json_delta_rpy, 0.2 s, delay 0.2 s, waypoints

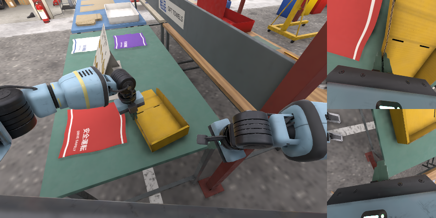R 396 -151 930, 32 13 -94, 87 35 35, 0. L 563 160 863, 3 -4 -100, 53 -85 5, 2. Base. Camera 143 4 1395, 67 3 -75, 5 -100 0

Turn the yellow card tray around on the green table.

{"right": {"position": {"x": 0.2, "y": 0.0, "z": -0.2}, "rotation": {"roll": -0.4, "pitch": 0.5, "yaw": 0.0}}, "left": {"position": {"x": -55.2, "y": -9.4, "z": 1.6}, "rotation": {"roll": -0.1, "pitch": 0.5, "yaw": 20.8}, "grip": 0.03}, "base": {"forward": 0.3, "left": 0.1, "turn_left": 0.0}}
